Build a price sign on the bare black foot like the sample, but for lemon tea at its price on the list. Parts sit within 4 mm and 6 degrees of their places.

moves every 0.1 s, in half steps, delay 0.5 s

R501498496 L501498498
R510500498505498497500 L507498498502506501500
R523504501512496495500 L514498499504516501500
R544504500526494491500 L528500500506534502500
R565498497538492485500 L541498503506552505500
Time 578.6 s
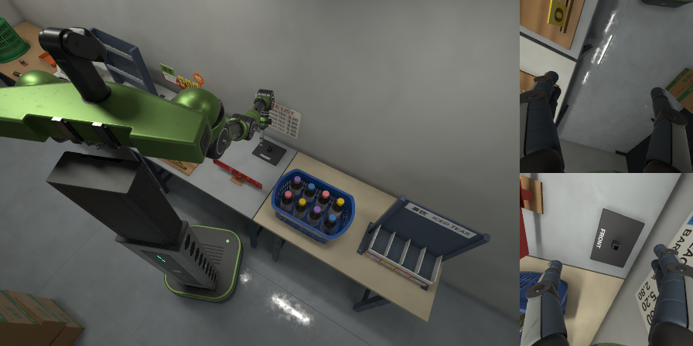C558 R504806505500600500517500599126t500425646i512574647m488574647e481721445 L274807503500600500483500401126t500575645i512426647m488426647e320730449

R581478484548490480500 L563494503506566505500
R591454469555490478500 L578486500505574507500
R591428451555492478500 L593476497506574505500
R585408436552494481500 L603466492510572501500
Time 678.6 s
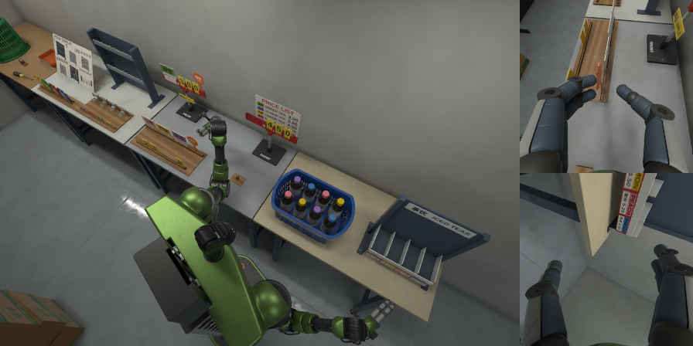C558 R631829274583539540516415550126t500425646i512574647m488574647e528853272 L415795504432567530546508588028t500523645i512478646m488478646e442829428

L482512500500502500500
hold
L497500497
hold
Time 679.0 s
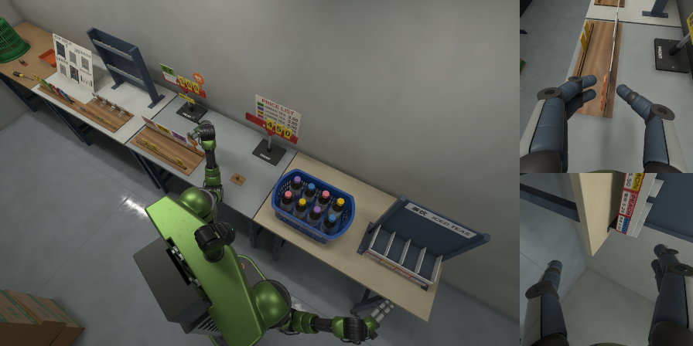C558 R631829274583539540516415550126t500425646i512574647m488574647e528853272 L402802506432567530546507589028t500523645i512478646m488478646e435834423

hold
hold
hold
L503498497
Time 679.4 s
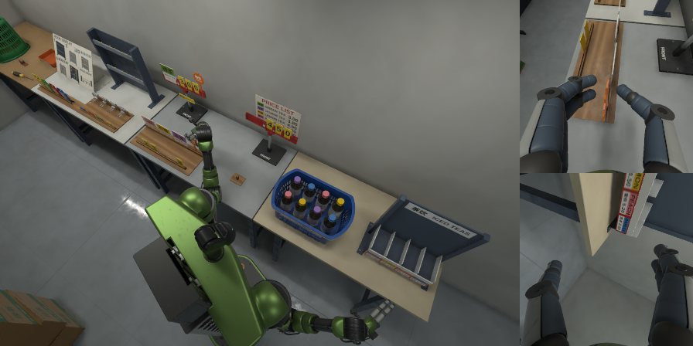C558 R631829274583539540516415550126t500425646i512574647m488574647e528853272 L400804506432567531547507588028t500523645i512478646m488478646e433834422

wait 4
L498512499501500498500t500496500i500504500m500504500
L500528500
L500550500t500496500m500504500
L501566498t500496500i500504500m500504500
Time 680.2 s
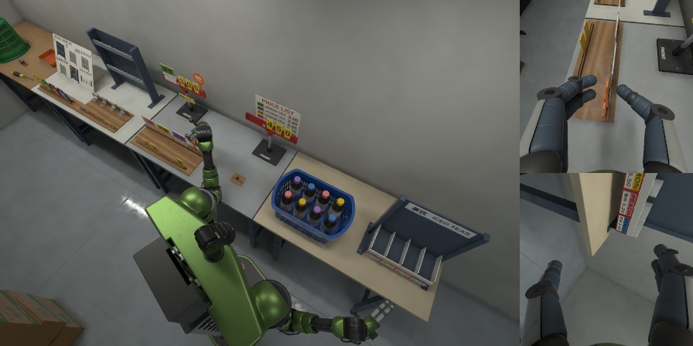C558 R631829274583539540516415550126t500425646i512574647m488574647e528853272 L400804506432567531547507588028t500523645i512478646m488478646e434834422

L500574497t500496500i500504500m500504500
L500572497t500496500i500504500m500504500
L500560497t500496500i500504500m500504500
L500544497t500496500i500504500m500504500
L500524497t500496500i500504500m500504500
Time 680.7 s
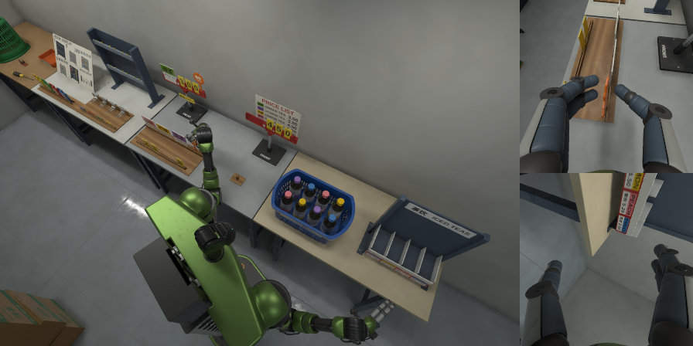C558 R631829274583539540516415550126t500425646i512574647m488574647e528853272 L400809506432567531547506588021t500519645i512482646m488482646e434838418

L498510499t500496500i500504500m500504500
Lt500496500i500504500m500504500
Lt500496500i500504500m500504500
Lt500496500i500504500m500504500
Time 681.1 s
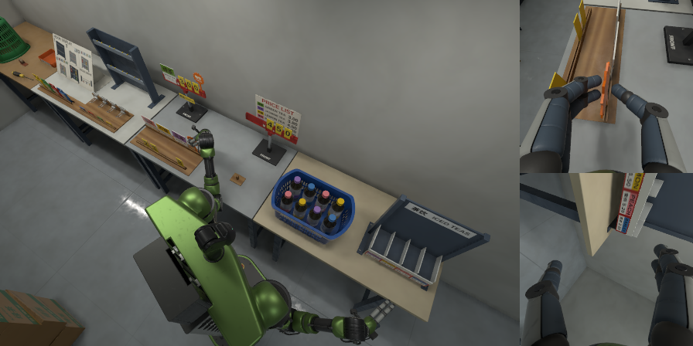C558 R631829274583539540516415550126t500425646i512574647m488574647e528853272 L400821506432567531547507588012t500515645i512486646m488486646e434842411

Lt500500501i500504500m500505500
Lt500498499i500502499m500502499
Lt500491496i500506497m500506497
L498488499t500485492i500509495m500509495
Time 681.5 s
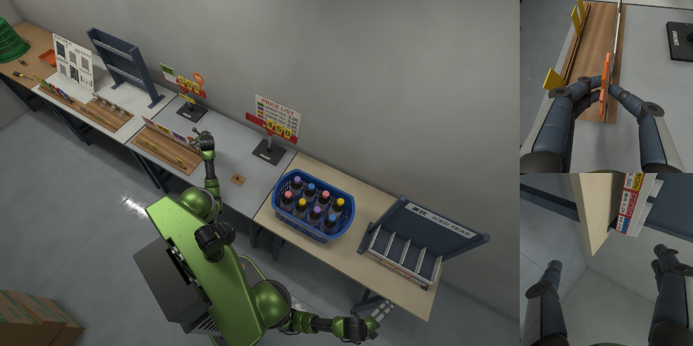C558 R631829274583539540516415550126t500425646i512574647m488574647e528853272 L400823506432567531547506588003t500510645i512490646m488490646e434843410

L500468497t500484492i500511495m500510495
L505440497m500511495
L514414496i500512495
L536402494499498502500
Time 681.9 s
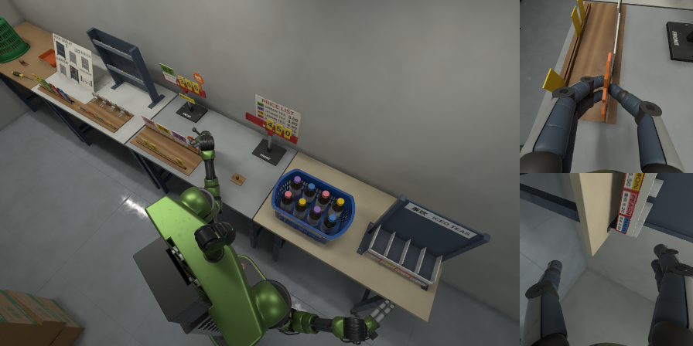C558 R631829274583539540516415550126t500425646i512574647m488574647e528853272 L400823506432567531547506588000t500509646i512492646m488493646e434843410

L566398490497496503500
L594406487
L613416483499496504500
L623428483499496504500
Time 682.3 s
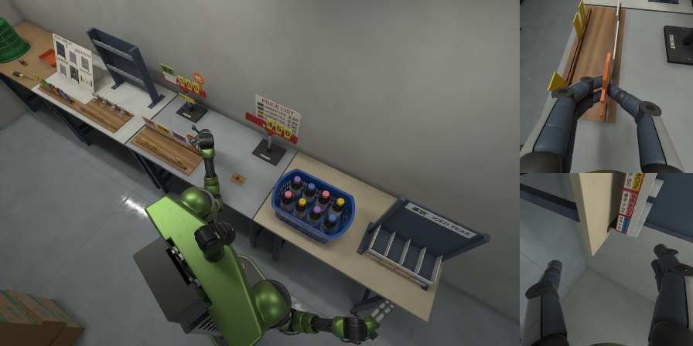C558 R631829274583539540516415550126t500425646i512574647m488574647e528853272 L401815506432567531547506588000t500508645i512493646m488493646e434840414

L628438482498496506500
L632444483497496503500
L633446481497496503500
L635448482497496503500
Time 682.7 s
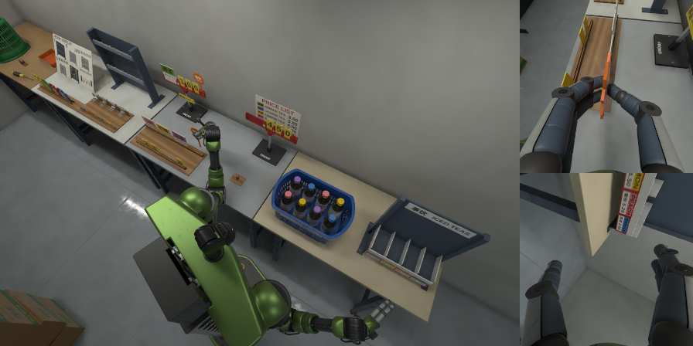C558 R631829274583539540516415550126t500425646i512574647m488574647e528853272 L415799504431566529545508589000t500508645i512493646m488493646e442833424

L633450481499496504500
L633452481499496504500
L634456480499496504500
L636456478497496503500
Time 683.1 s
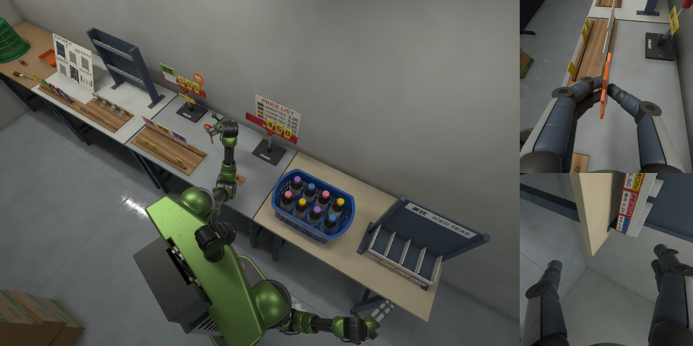C558 R631829274583539540516415550126t500425646i512574647m488574647e528853272 L437790501428564527543510590000t500508645i512493646m488493646e457826429

L636458475
L635458472497498500500
L634460471497500500500
L633460468497500500500
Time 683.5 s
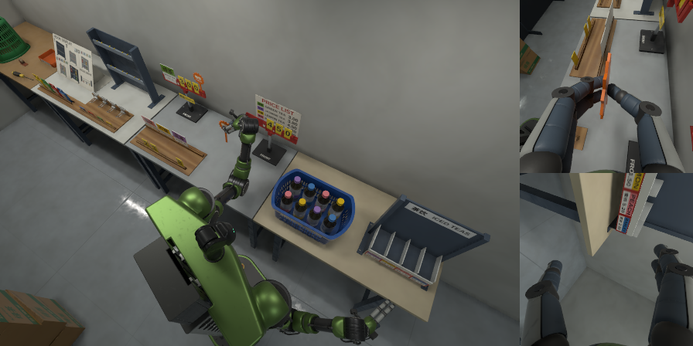C558 R631829274583539540516415550126t500425646i512574647m488574647e528853272 L460781498426563525540512591000t500508645i512493646m488493646e473818429

L633462468496500502500
L633464465
L633464468497502500500
L633464468
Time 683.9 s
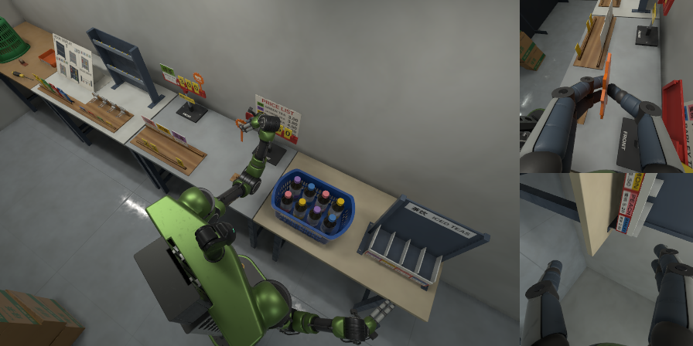C558 R631829274583539540516415550126t500425646i512574647m488574647e528853272 L483775494425562522539514591000t500508645i512493646m488493646e488808427

L633464468
L633466468502504501500
L634466471505504504500
L629470477510506506500
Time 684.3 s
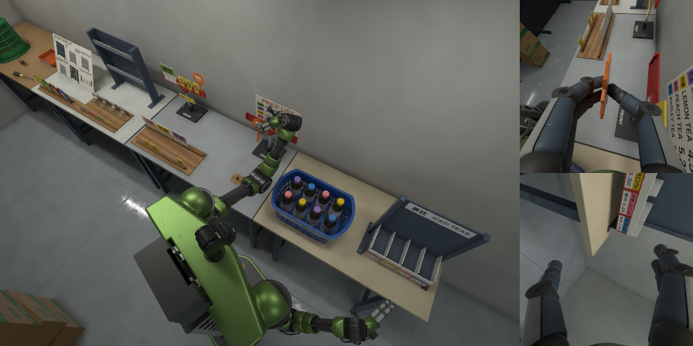C558 R631829274583539540516415550126t500425646i512574647m488574647e528853272 L506769489424562521539516591000t500508645i512493646m488493646e501797423

L619474485516508508500
L599482494521510510500
L576488503522510511500
L552494510521508510500
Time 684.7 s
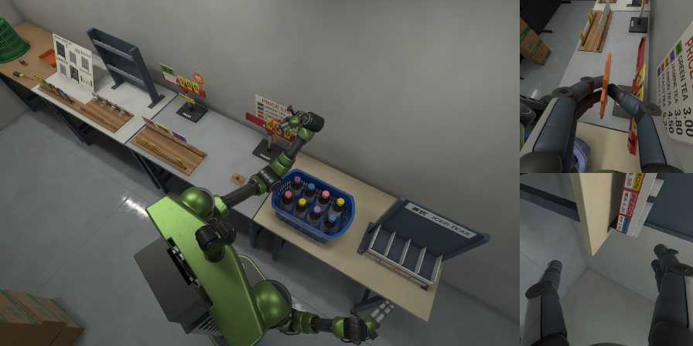C558 R631829273583539540516415550126t500425646i512574647m488574647e527853272 L529763484424561522540517590000t500508645i512493646m488493646e512783417

L534496513515506507500
L519498511509506505500
hold
hold
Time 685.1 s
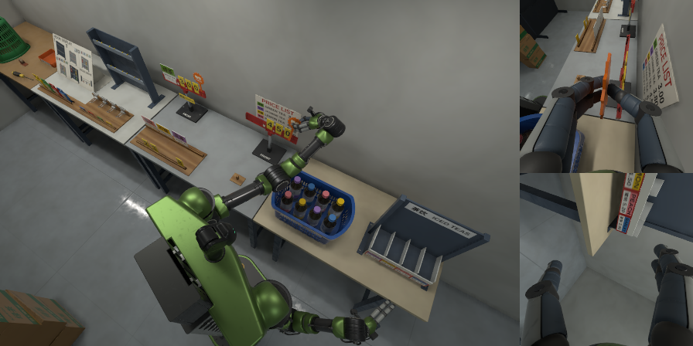C558 R631829273583539540516415550126t500425646i512574647m488574647e527853272 L548759482422554532543510590000t500508645i512493646m488493646e519770411

hold
hold
hold
hold
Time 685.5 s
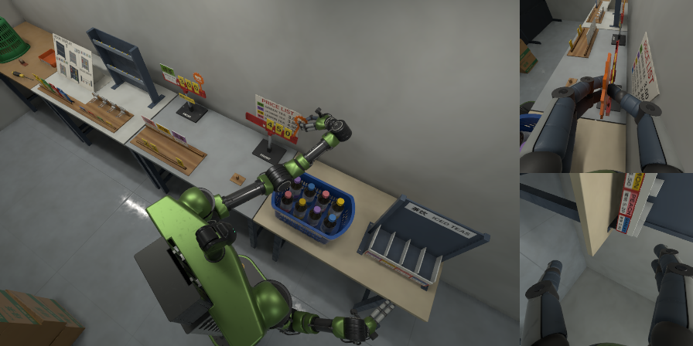C558 R631829273583539540516415550126t500425646i512574647m488574647e528853272 L553758484421548538546505589000t500508645i512493646m488493646e520767409

L493500499
L492500501
hold
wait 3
L498502499500498500500
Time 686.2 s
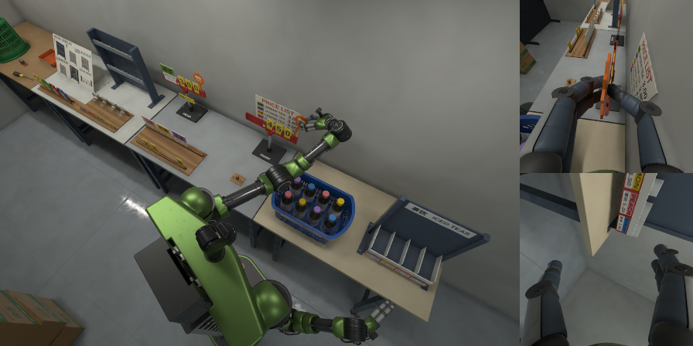C558 R631829273583539540516415550126t500425646i512574647m488574647e528853272 L553759484421548538546505589000t500508645i512493646m488493646e520768409

L500506497
L500508497
L498508499
L497506503
L499504507
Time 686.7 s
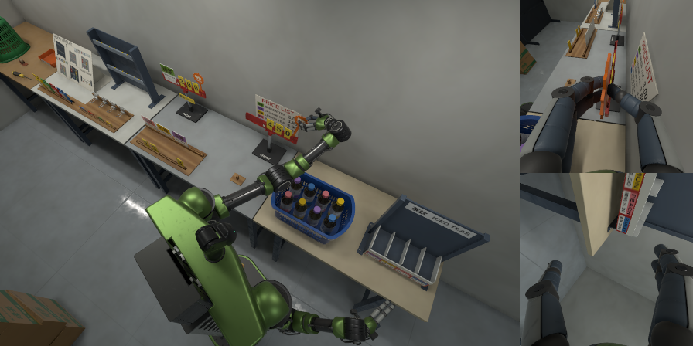C558 R631829273583539540516415550126t500425646i512574647m488574647e528853272 L552759484421548538546505589000t500508645i512493646m488493646e520768409

L501502511
L502502510
L501506506
L500508500
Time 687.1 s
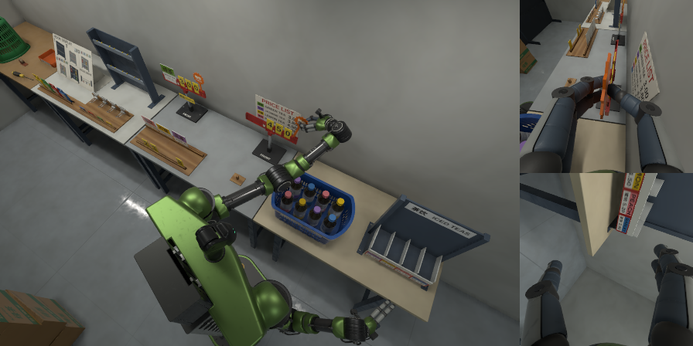C558 R631829273583539540516415550126t500425646i512574647m488574647e528853272 L553760484421548537545505589000t500508645i512493646m488493646e520768409

L501508496
L501506496
L497504497497500497500
L492502501497500495500
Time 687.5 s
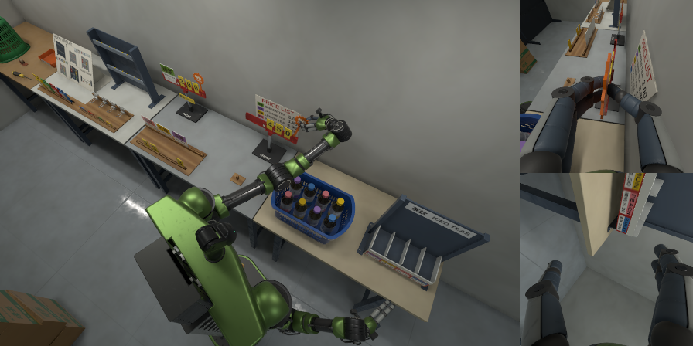C558 R631829273583539540516415550126t500425646i512574647m488574647e528853272 L554761486420548537545505589000t500508645i512493646m488493646e520765409

L486500504496500492500
L482500506495500491500
L482500506493500489500
L482502506493500489500
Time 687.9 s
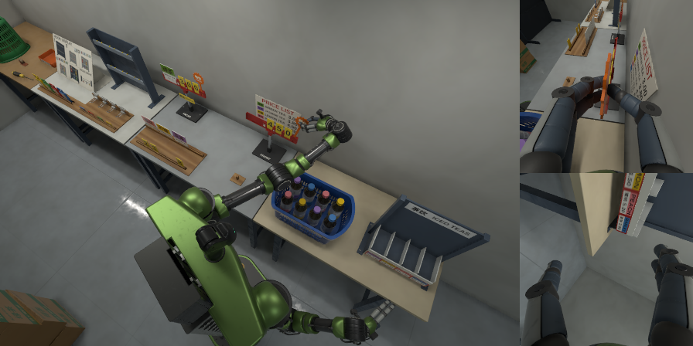C558 R631829273583539540516415550126t500425646i512574647m488574647e528853272 L555762485421548537545505589000t500508645i512493646m488493646e520765409

L482502506493500489500
L482504506495500491500
L484502507494500492500
L485504506494500492500
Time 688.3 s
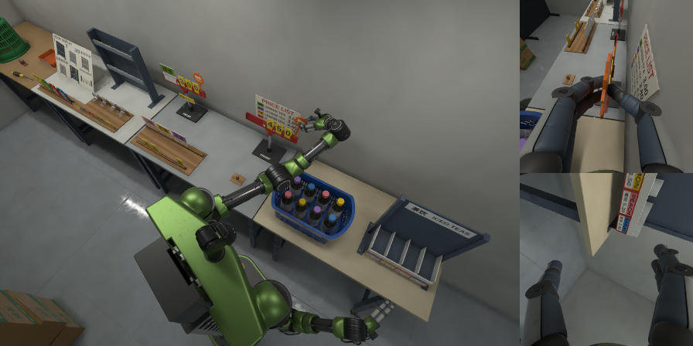C558 R631829273583539540516415550126t500425646i512574647m488574647e528853272 L553763486423553536545506589000t500508645i512493646m488493646e519767410

L485506506494500492500
L485508506495500491500
L488510505
L492510504
